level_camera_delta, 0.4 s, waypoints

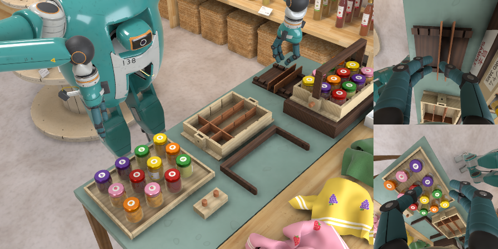R -297 717 860, 1 100 0, -21 0 98, 54, tips 0 -36 145, 12 35 146, -12 35 146. L 284 813 1276, -10 99 10, 68 14 -72, 12, tips 0 15 146, 12 -14 147, -12 -14 146. Base. Camera 1711, -5 65 76, 100 8 0

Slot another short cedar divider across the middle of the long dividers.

R500500500500500500501t500500500i500500500m500500500 L501554499501500500500t500500500i500500500m500500500
